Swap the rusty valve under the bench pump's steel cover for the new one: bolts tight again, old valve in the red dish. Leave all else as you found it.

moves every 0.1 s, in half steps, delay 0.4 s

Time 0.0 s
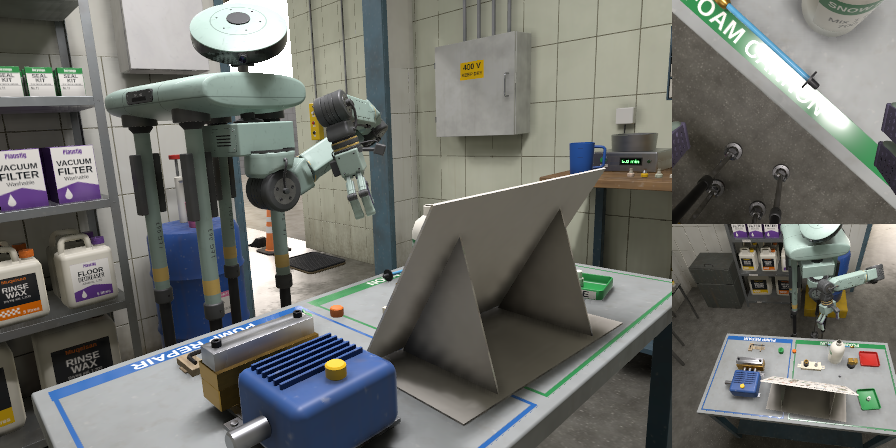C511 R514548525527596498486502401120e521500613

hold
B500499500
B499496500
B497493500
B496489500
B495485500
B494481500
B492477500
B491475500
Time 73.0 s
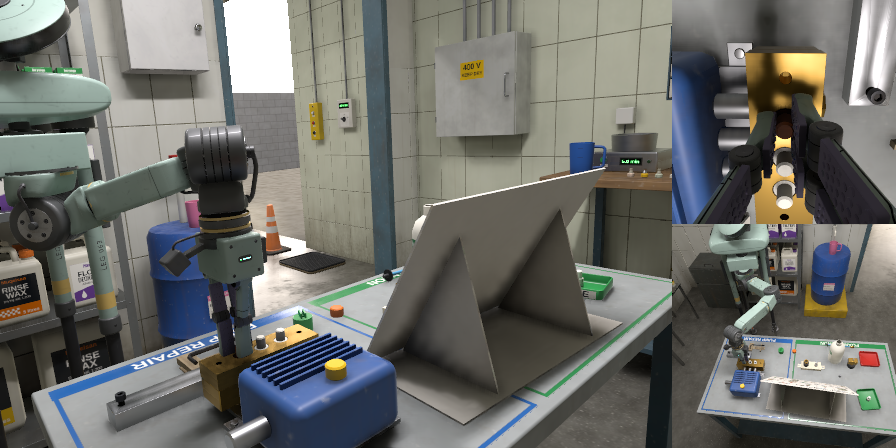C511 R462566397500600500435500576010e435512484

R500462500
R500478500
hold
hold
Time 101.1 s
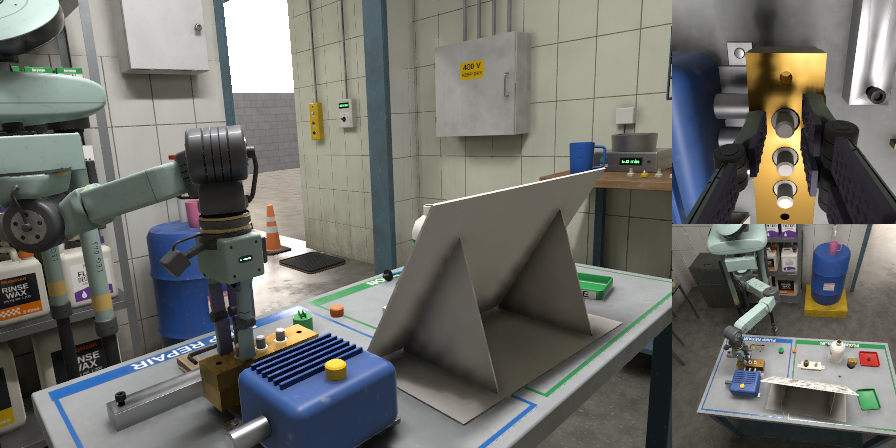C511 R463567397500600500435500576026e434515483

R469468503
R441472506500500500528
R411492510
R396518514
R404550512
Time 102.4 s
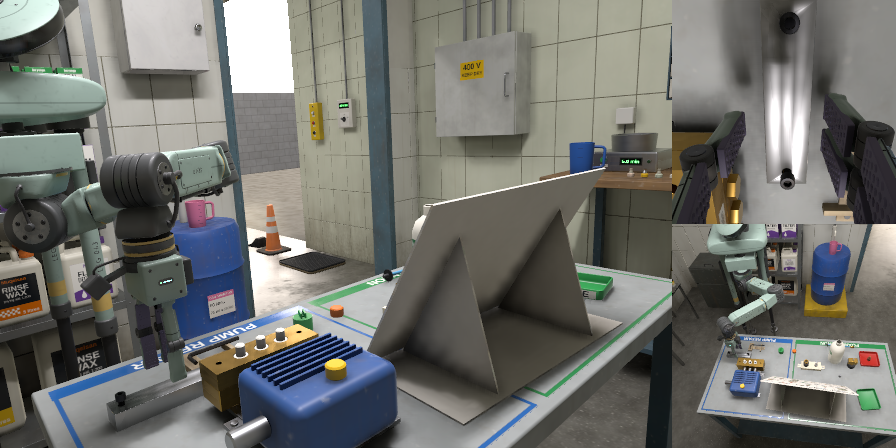C511 R436574400501600500435500576054e435515491

R500508500
R500516500
R500528500
R500538500
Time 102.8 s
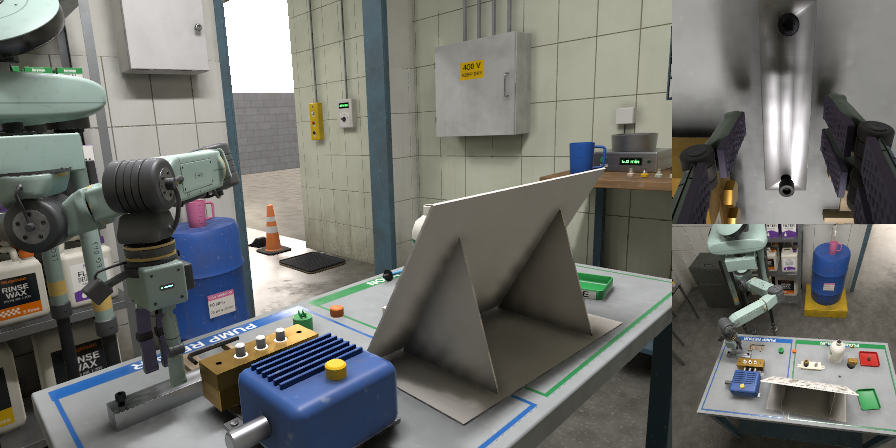C511 R436575400500600500435500576054e435516491

R500534500
R500526500
hold
R500504500
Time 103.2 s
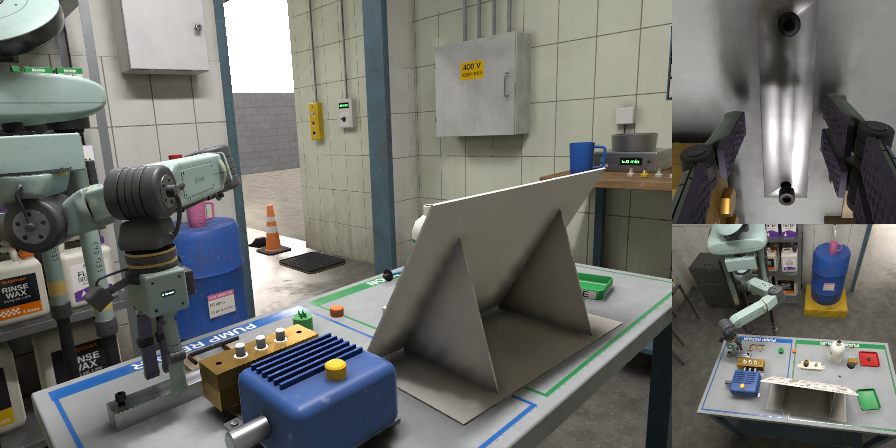C511 R436577400500600500435500576054e435517491

hold
R500500500500500500460
R500500500500500500460
R500500500500500500460
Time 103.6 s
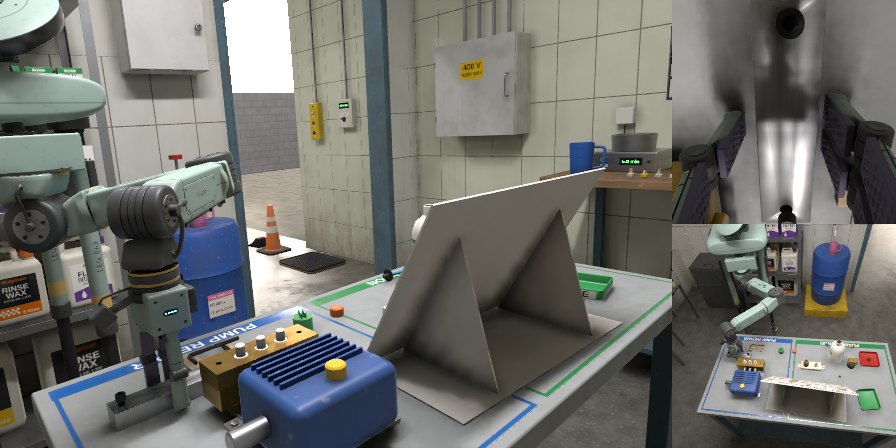C511 R436583400500600500435500576054e436520491

R500500500500500500460
R500500500500500500460
R501500498500500500462
hold
hold
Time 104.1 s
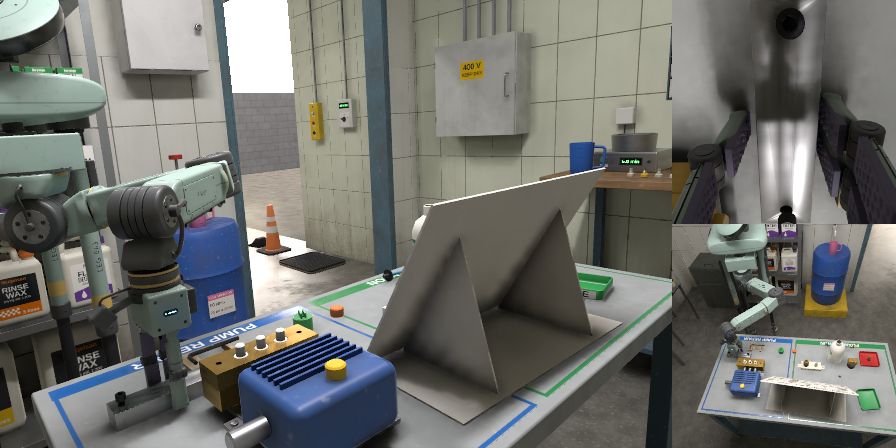C511 R436583400500600500435500576043e436520491

R501498498
R501492498
R501482498
R500466500
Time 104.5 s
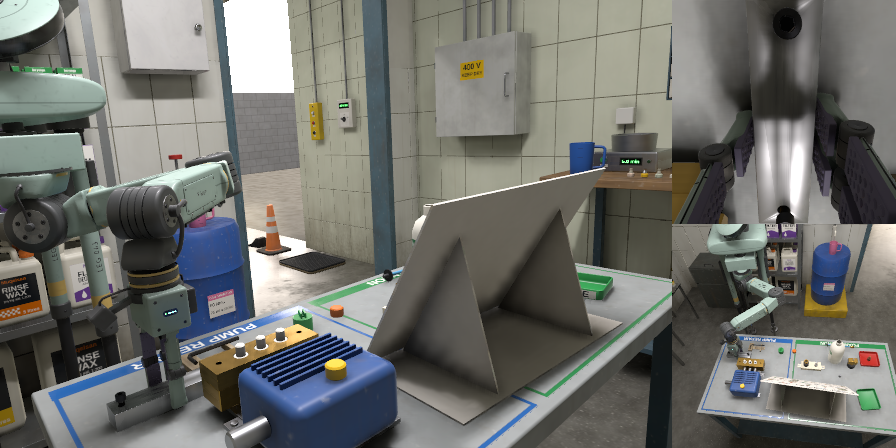C511 R436583400500600500435500576037e436520491

R500458500
R500456500
R498468499
hold
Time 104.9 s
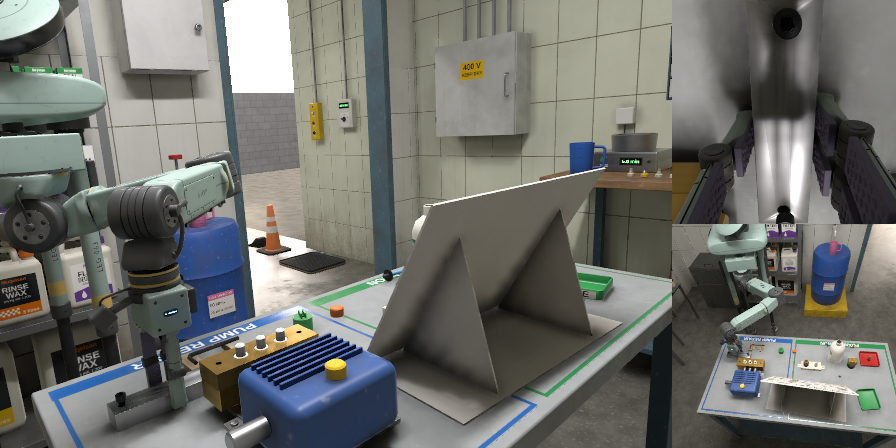C511 R436583400500600500435500576037e436519491

hold
hold
hold
R499474502
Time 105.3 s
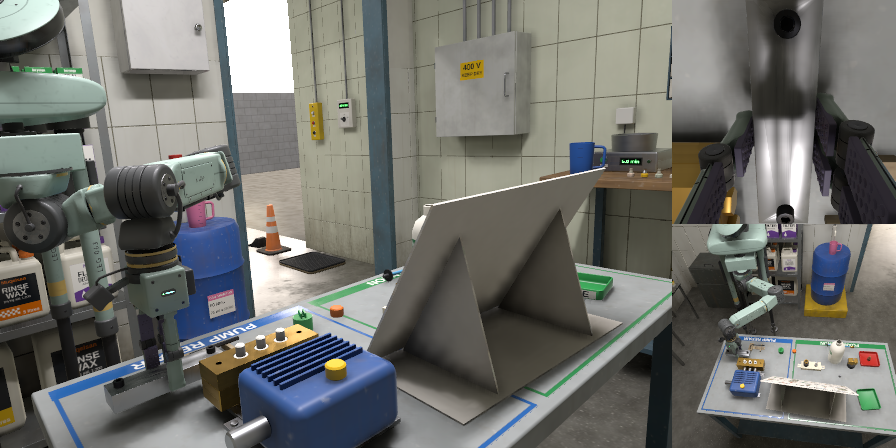C511 R437577400500600500435500576037e435516491

R502454501
R511426505
R527412511
R555418518
R585438521
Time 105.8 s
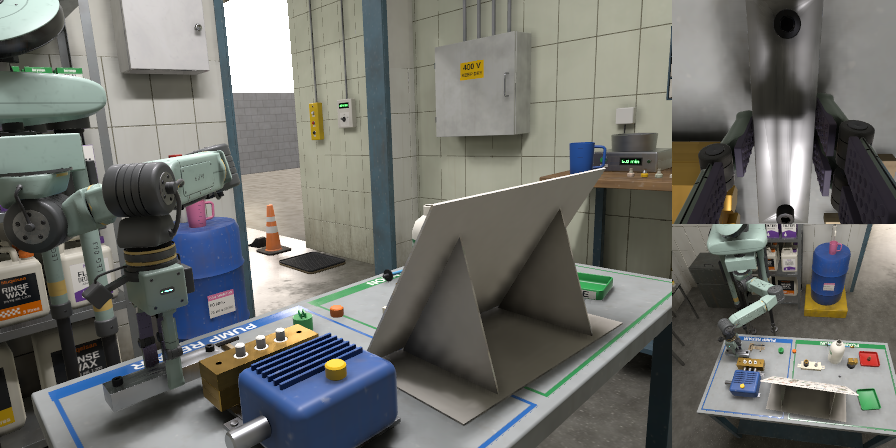C511 R436575400500600500435500576037e435516491

R606468514
R614484503
R600500495
R574508495
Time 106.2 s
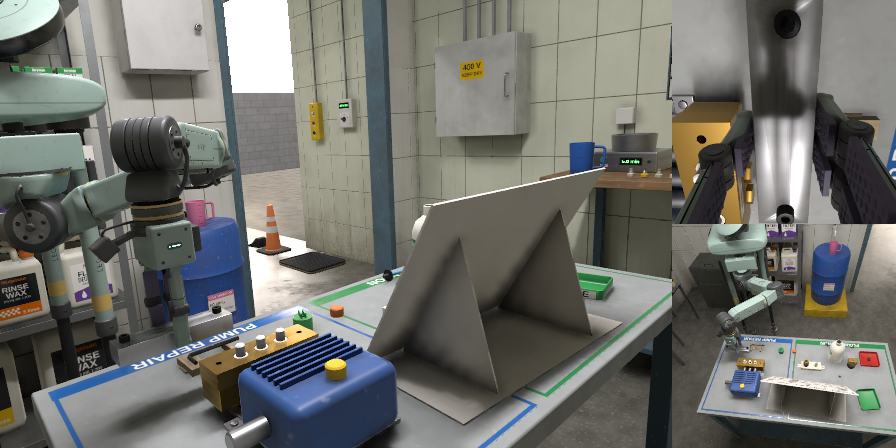C511 R440562402500600500435500576037e433509492

R539510495
R514506497
R501500498
hold
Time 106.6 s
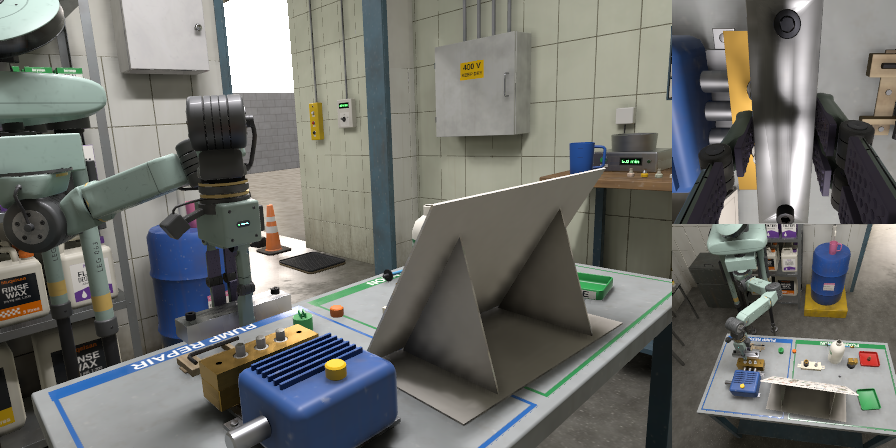C511 R461557404499600500435499576037e433511488

hold
hold
hold
R497492501
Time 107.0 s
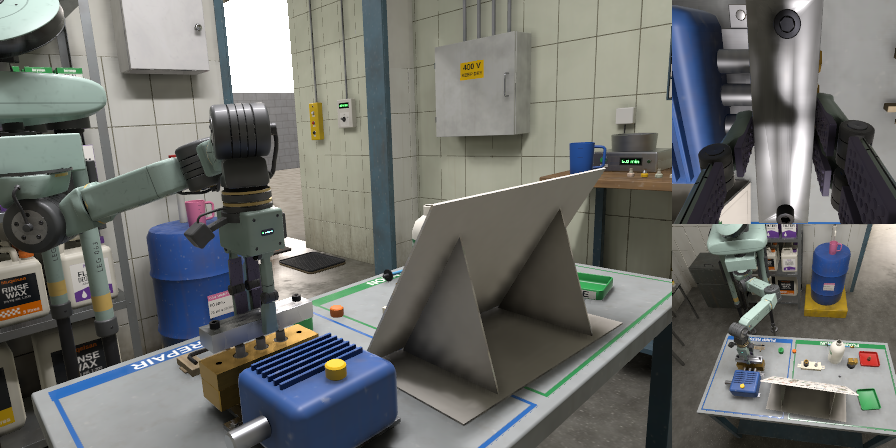C511 R469560403500600500435500576037e434512485

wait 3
R500494500
R500498500
R498506499
R497512501499500497500
R499514502
R499514502
R500510500
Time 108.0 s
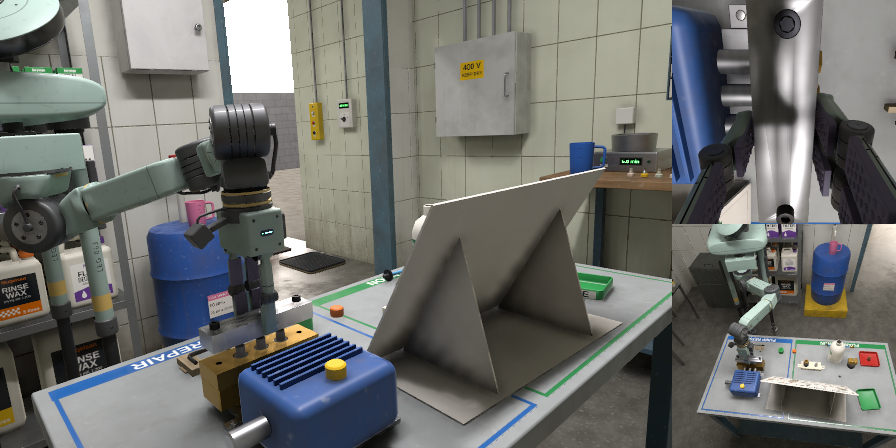C511 R469560403500600500435500576037e434512485

R499506502
R499500502
hold
hold
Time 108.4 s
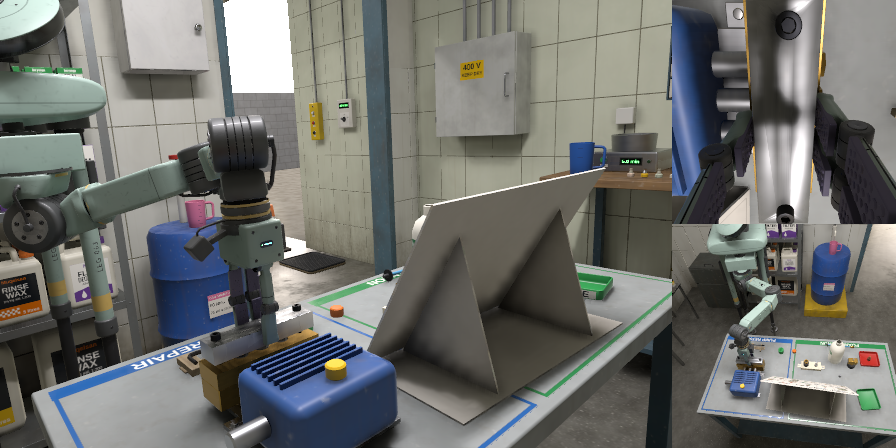C511 R469564403501600500435501576038e434514486

R500500500500500500512
hold
hold
hold
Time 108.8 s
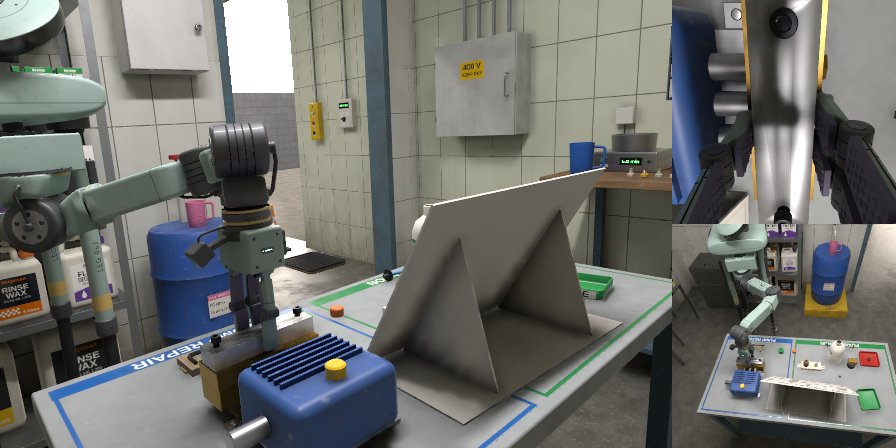C511 R469566403501600500435501576037e435515487

R499500502
R499488502
R497474505
R485460519495500494500
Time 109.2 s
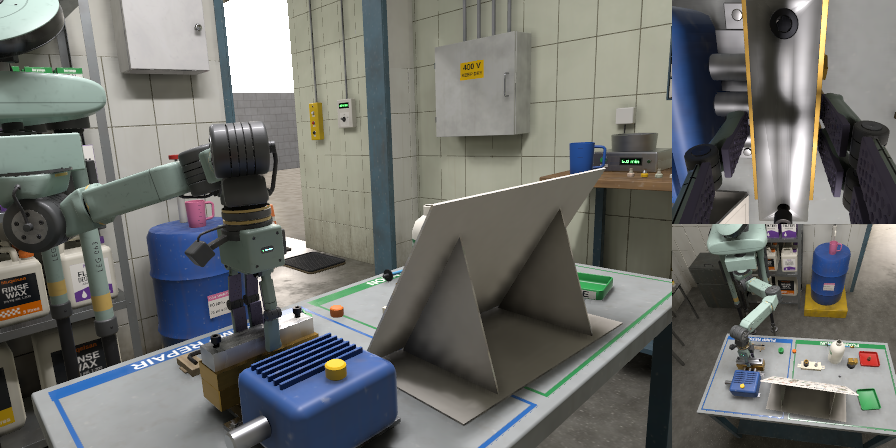C511 R469566403501600500435501576050e435515487

R467460538486500488500
R447472563479500481500
R430492581472500476465
R423520588470500477500e462528673
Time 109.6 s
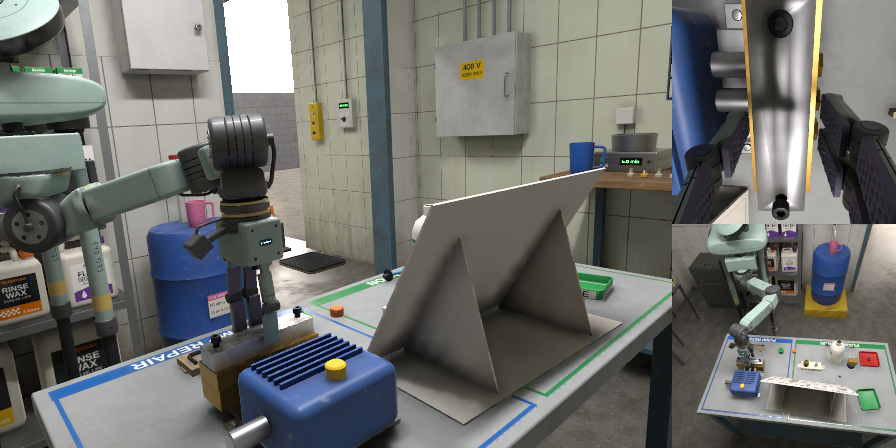C511 R468562403501600499435501576050e434514487

R418542592470500477500
R422558587473500479500
R426566580476500481500
R444562561482500488500
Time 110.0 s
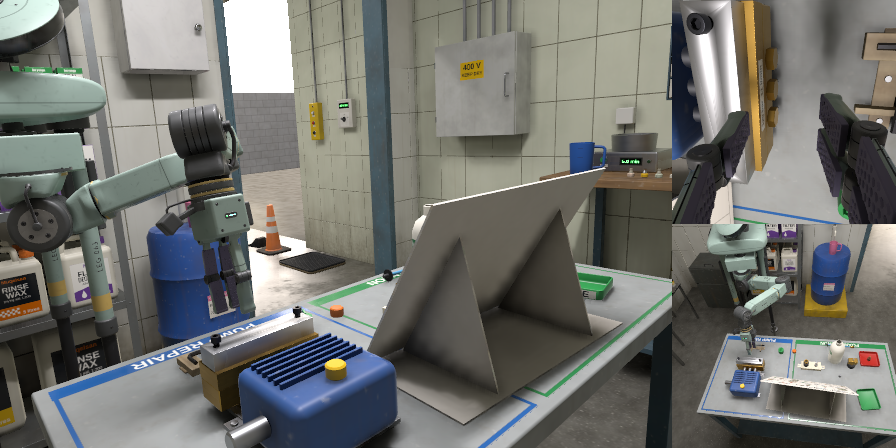C511 R457558416516597484437523574046e431510510

R464554539487502494500
R483540518493502496500
R496526502498500499500
hold
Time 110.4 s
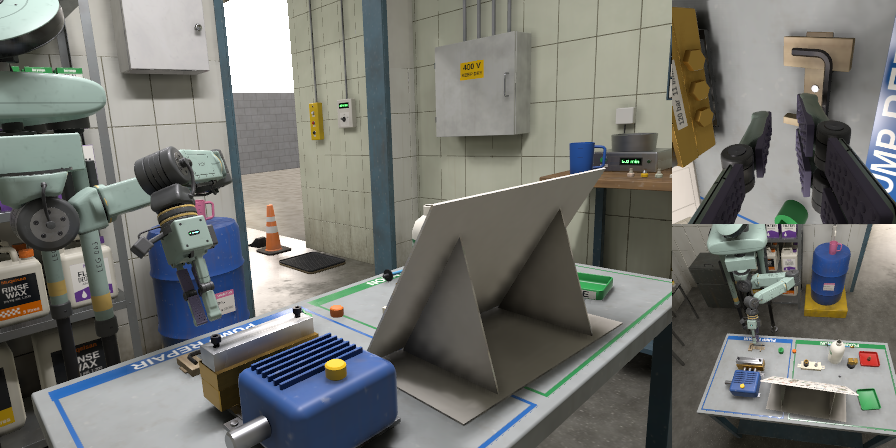C511 R441569433531589466442546568014e419521542

hold
R502500501
hold
hold
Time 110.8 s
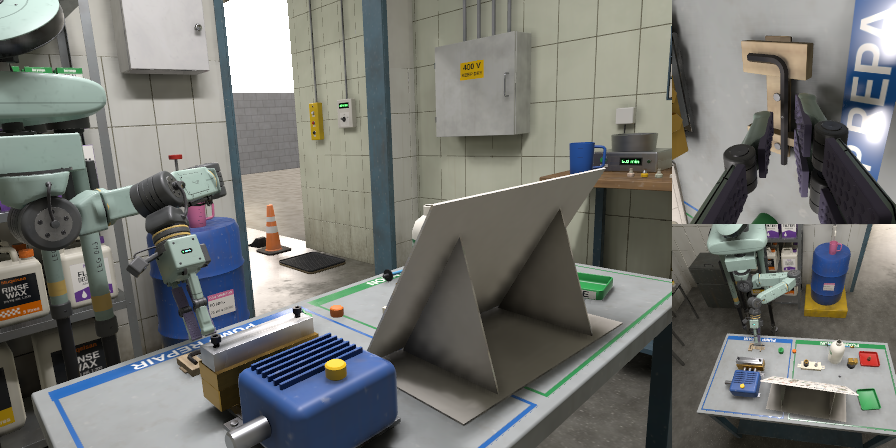C511 R438576437533586462444550566015e413528550

hold
hold
R503502499
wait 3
R499504497
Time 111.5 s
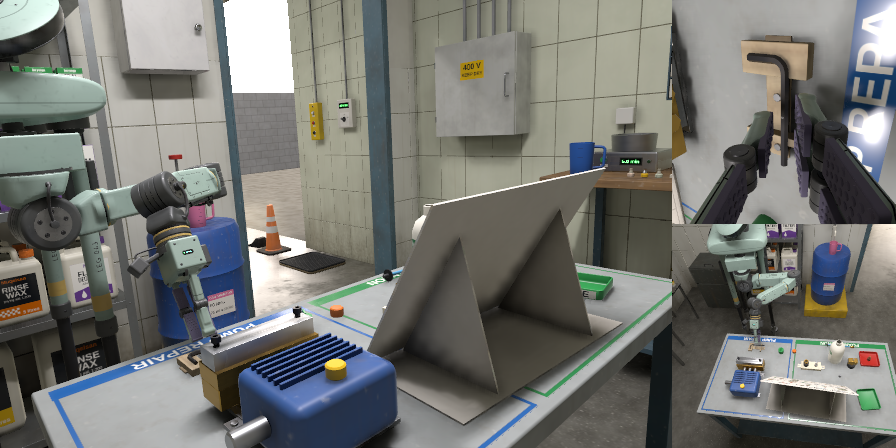C511 R439577437533587462443550566015e414528550

R502510494
R506518492
R507522490
R506520492
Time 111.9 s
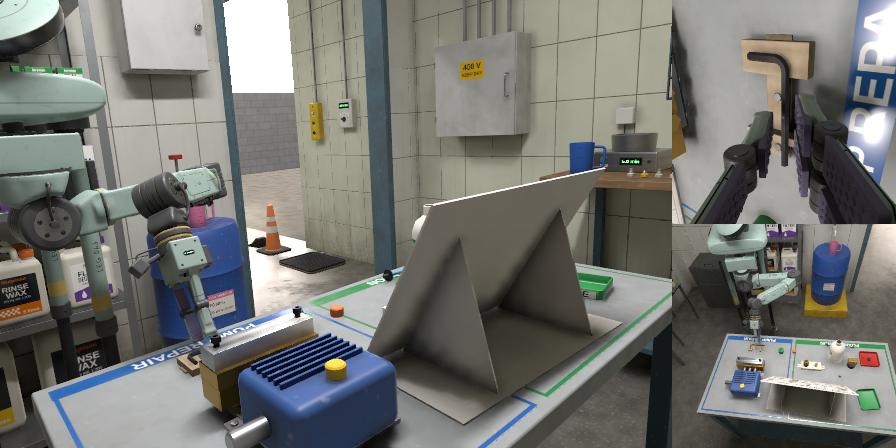C511 R439577436533587462443550566015e414528550

R504514493
hold
hold
hold
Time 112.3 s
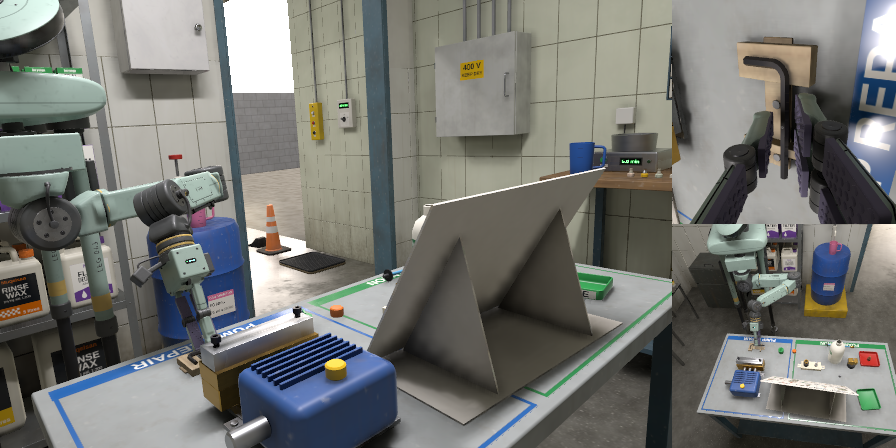C511 R440580435533587462443550566015e415530548

R500500500498500499485
hold
hold
hold
hold
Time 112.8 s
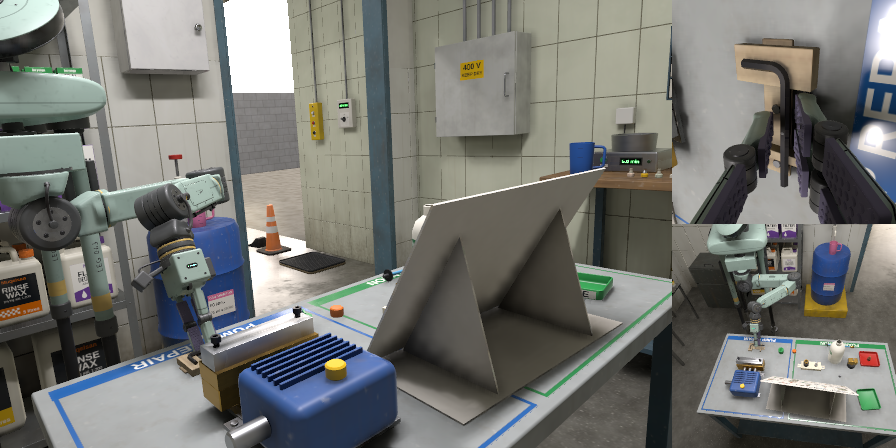C511 R440582434533587462443550566015e416530548

hold
hold
hold
hold
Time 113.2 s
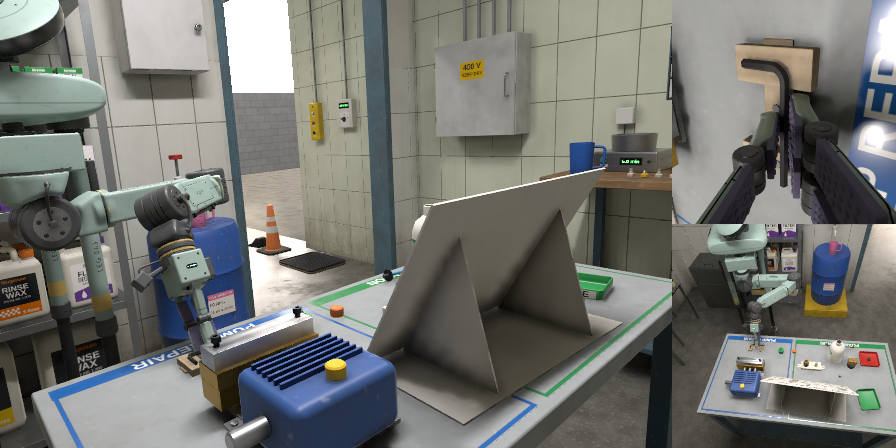C511 R440582434533586462444551565006e416531548

hold
R500496500
R500490500
R500480500
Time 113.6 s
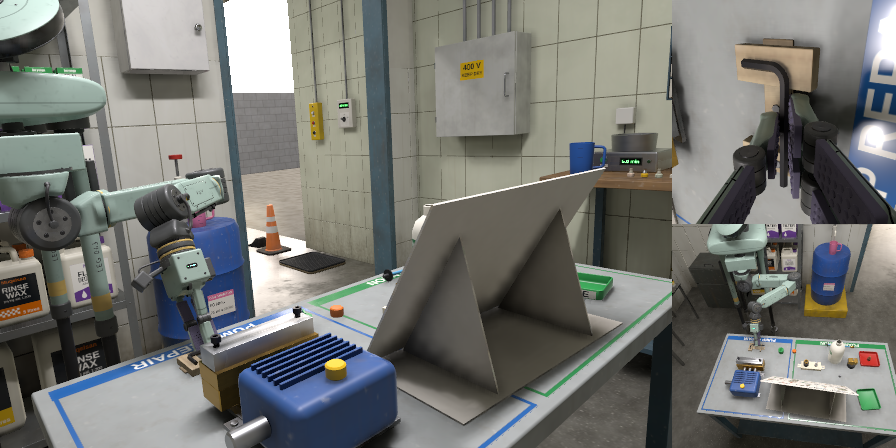C511 R440582434533586462444551565005e416531548

R500470500
R500468500
R500474500
R500484500
hold
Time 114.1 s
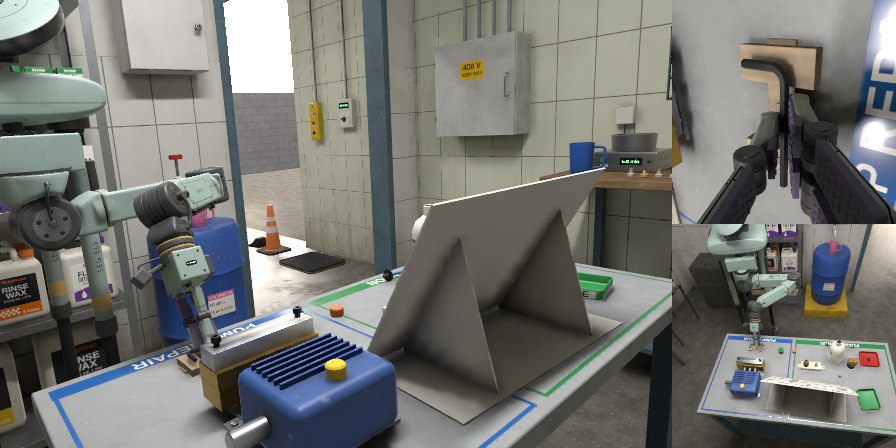C511 R440580434533586462444551565005e416530548

hold
hold
R504492498495492504500
R507484493491480506500
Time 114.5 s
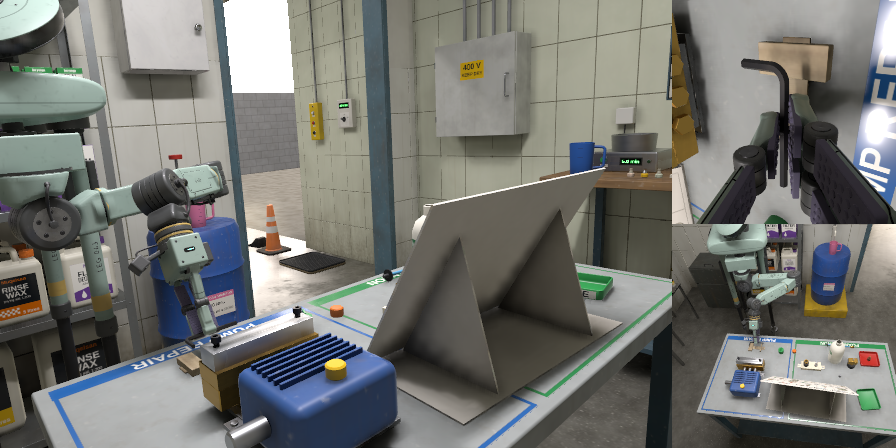C511 R440575434533586462444550565005e416527548

R516472487485462512500
R520462482479448517500
R523454480472440520500
R525452478469438520500
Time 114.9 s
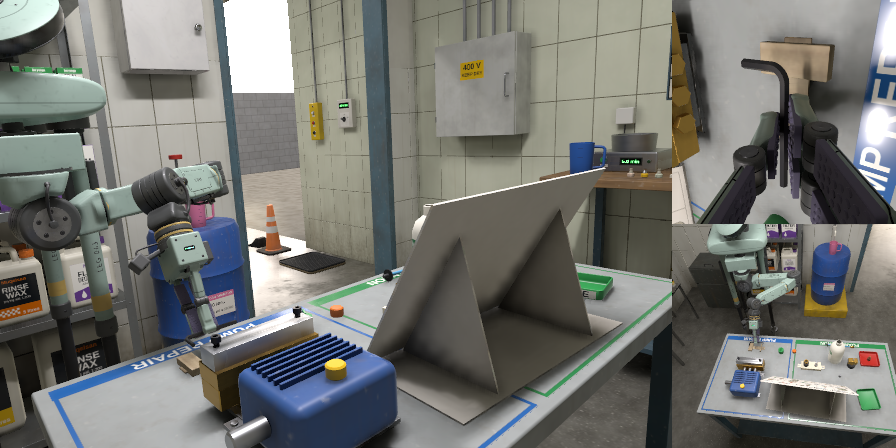C511 R440574434533586461442551564005e416527548

R526452476468436522500
R526452476467436521500e518500474
R526450479467436521500
R526450479467438521500
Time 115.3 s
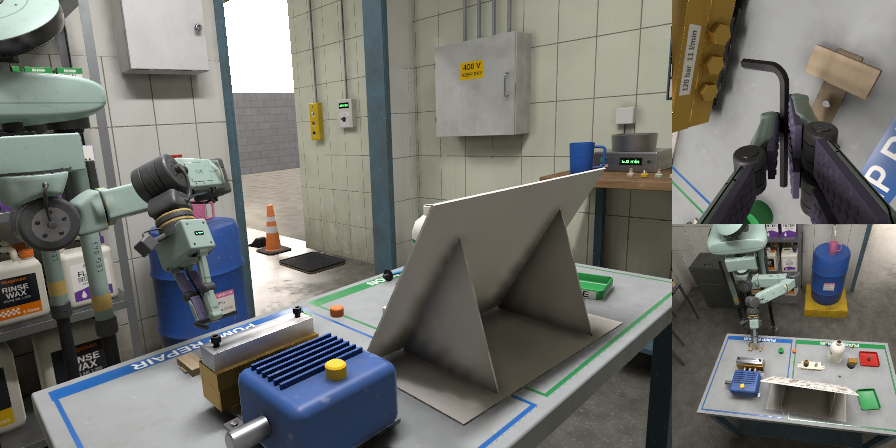C511 R444567431536585461420550534005e418526544

R526450479464438521500
R525452478463438523500
R526454476461438522500
R525460478461440522500
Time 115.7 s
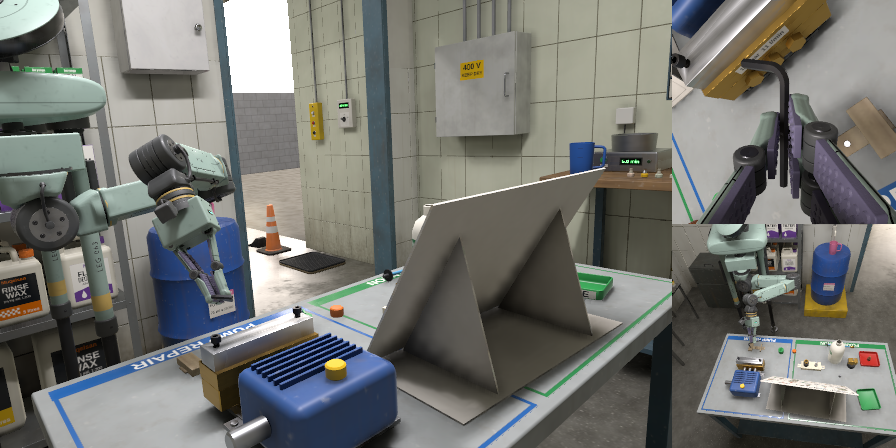C511 R449557426542582460409538484005e422525540

R525472478461440522500
R526484479460440523500
R527496478458440522500
R527502478458442522500
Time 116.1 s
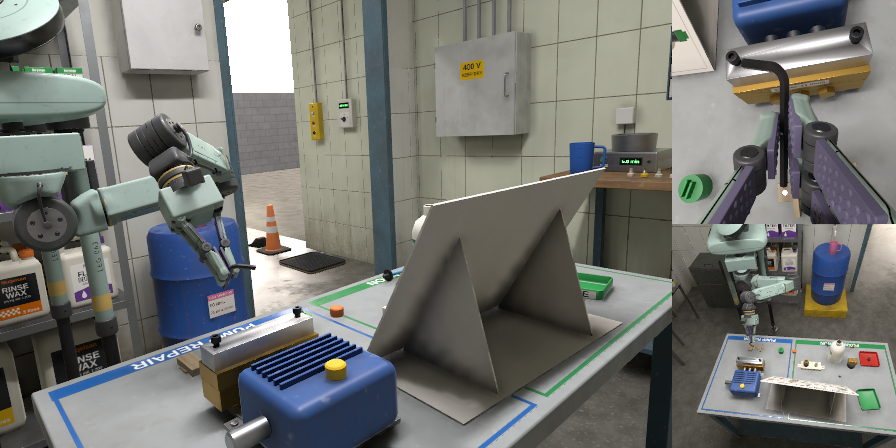C511 R455547422546578459422514439005e425524534

R525504478457444524500
R525504478454444525500
R526504479454444525500
R526504479455446523500
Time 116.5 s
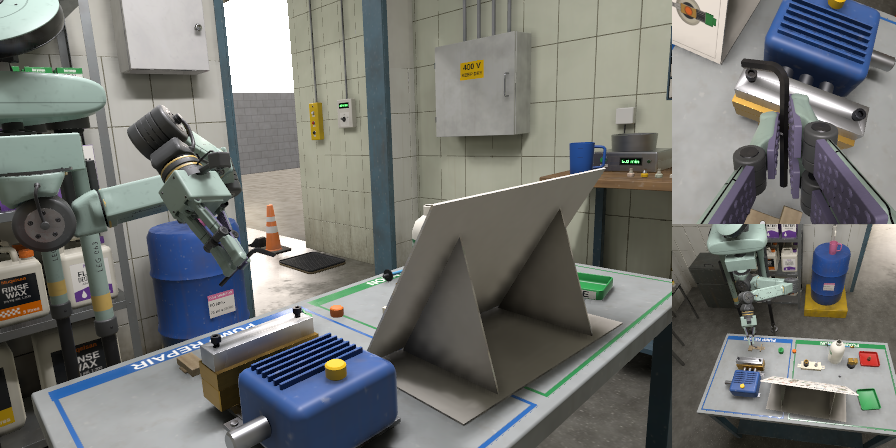C511 R460543417552575458454483413005e428525529

R525502478453446523500
R525502478453448523500
R525504478453450523500
R523506480455452523500
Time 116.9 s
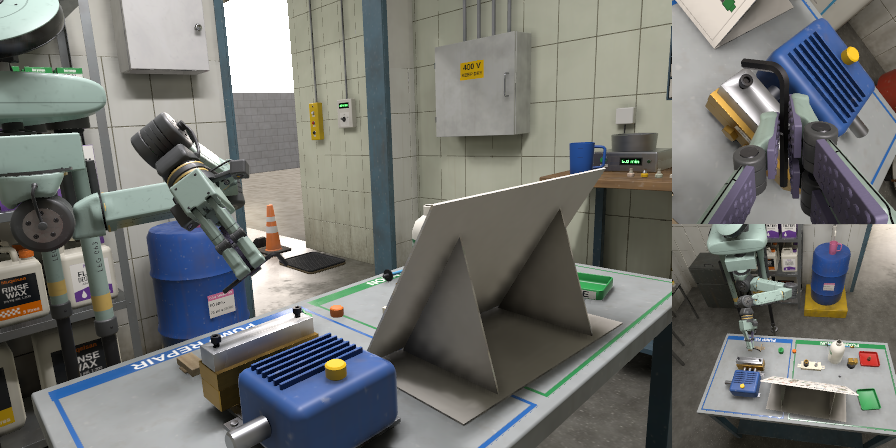C511 R465544413556571457496451413005e430532524

R520512485462460517500
R514516490472472513500
R506518495486486507500
R502512497
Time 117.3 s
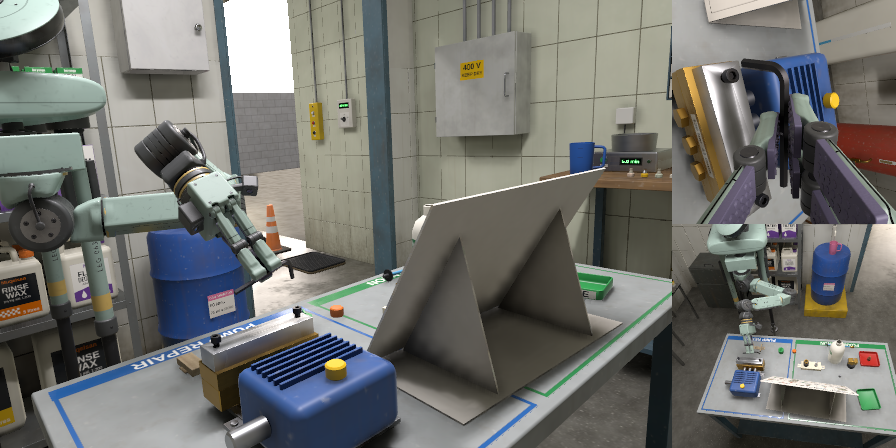C511 R471545408560567456534429439005e433540518

R499508497
R500502500500500500500
hold
hold
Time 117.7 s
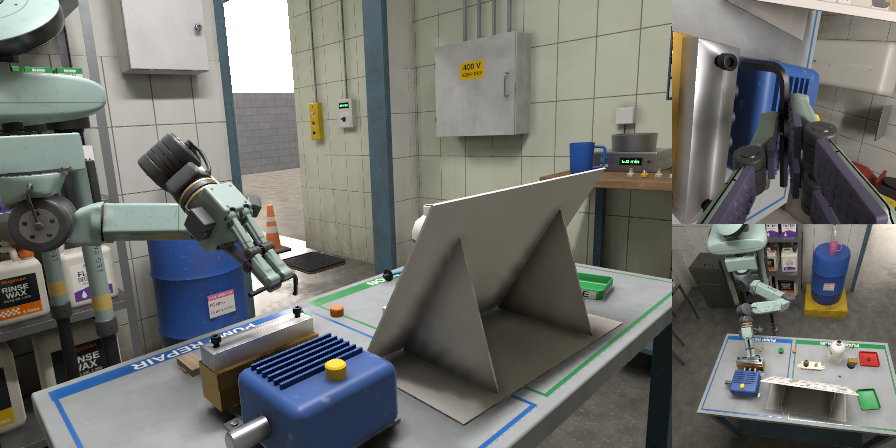C511 R474548406563564456553423464005e433547515

R499504502500504500500
R498508503498508499500
R498512503498512499500
R498510503498512499500
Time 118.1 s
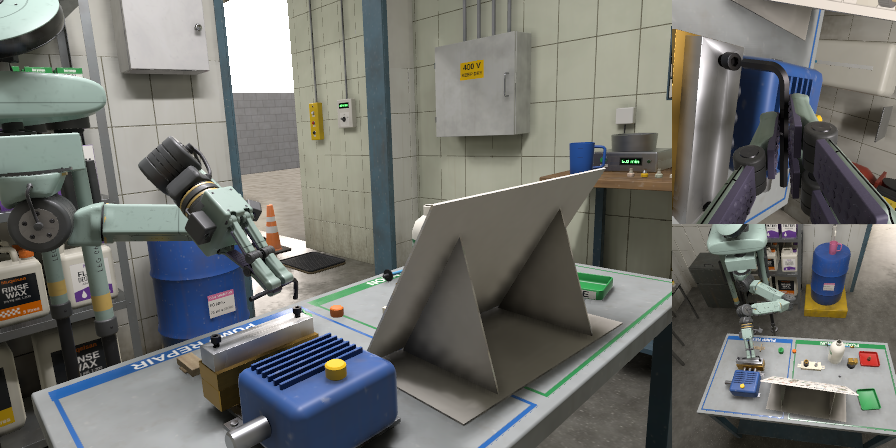C511 R474549406563564456553423464005e433548515

R499510502500508500500
R499508502
R500506500
R501504498
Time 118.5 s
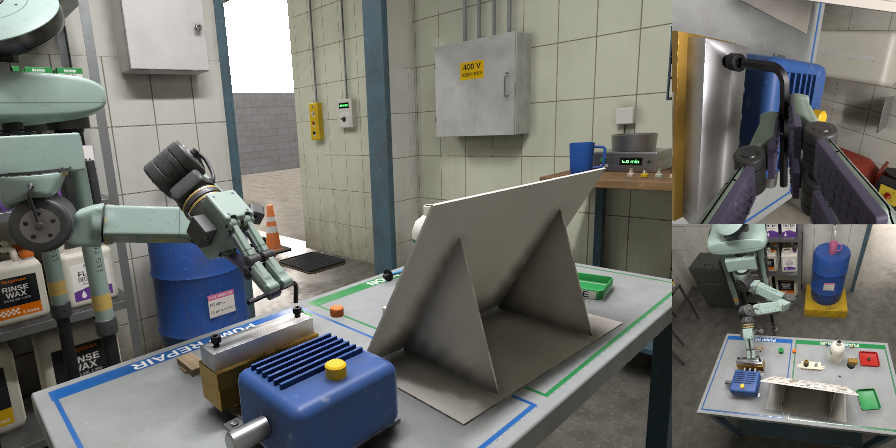C511 R473550406561563453551423462005e432550517

R501502498497500498500
R500502500495500494500
R497504505491506489500
R492504509487512484500
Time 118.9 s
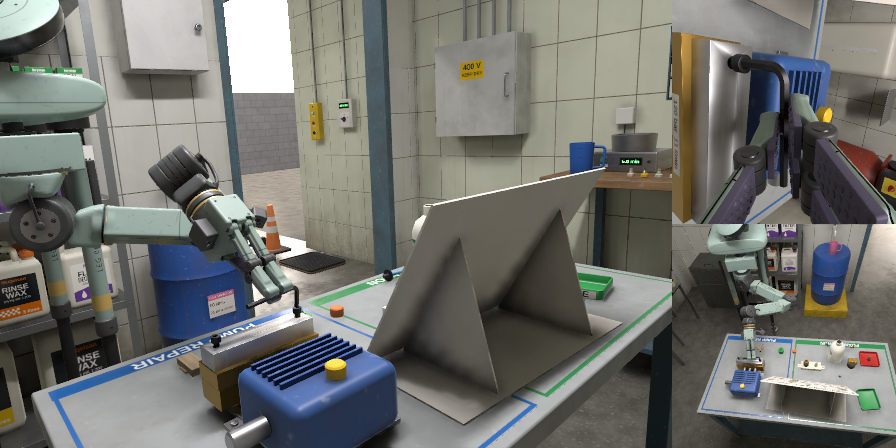C511 R473552406560563451549423460005e431552518

R490504510487516487500
R493504510491518492500
R494504508497518498500
R497504508500518500500
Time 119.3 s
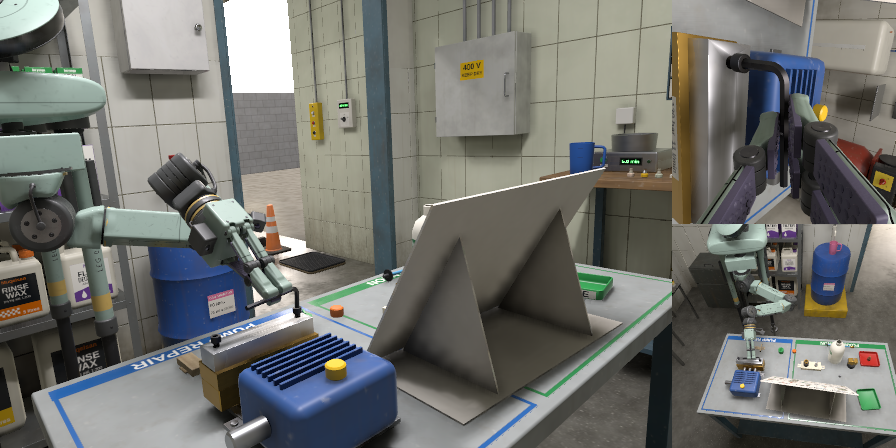C511 R473552407562557446544418463005e430555520

hold
R498502503502504501500
R499502502
hold
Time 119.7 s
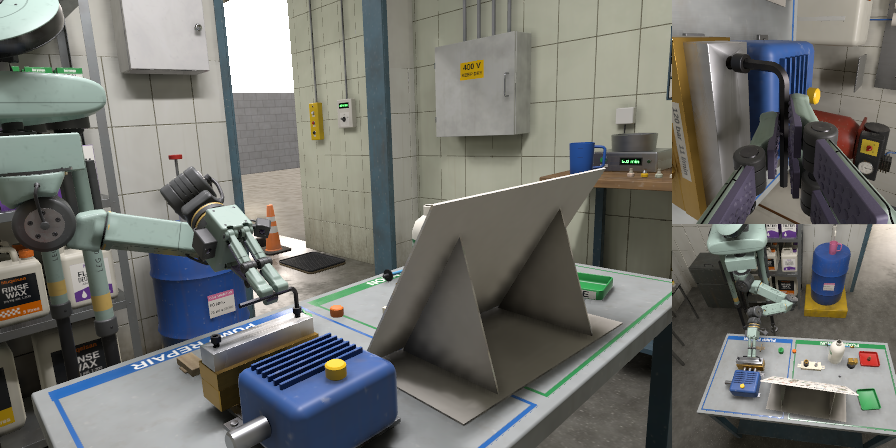C511 R472553408557550435534413464005e425563528

R499502502502498501516
hold
hold
R500498500499500502500
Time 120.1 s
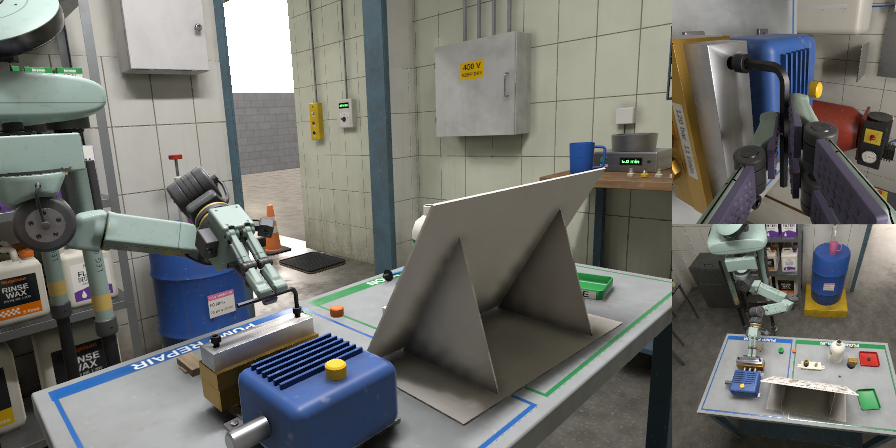C511 R471553409555550433532413462005e424563529

hold
hold
hold
R496496507
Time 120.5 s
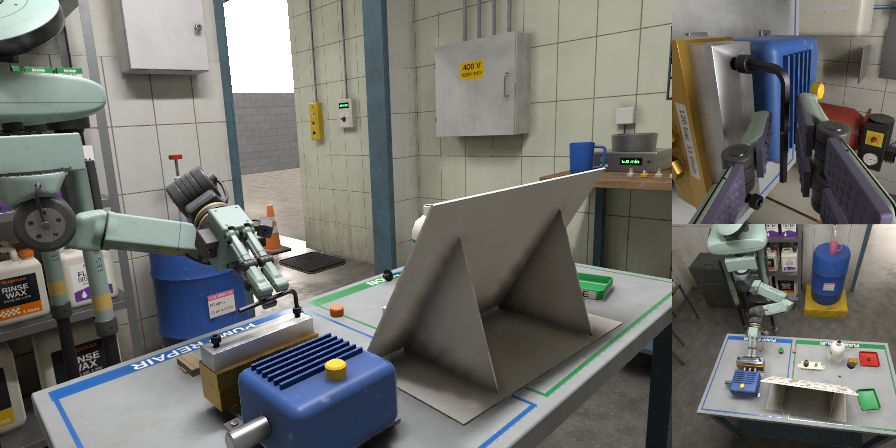C511 R471553409555550433533414462017e424563529

R488490514503500499500
R483480518513504499500e507456512
R481472514526510498500
R489470502542516499500
R492472490556524499500
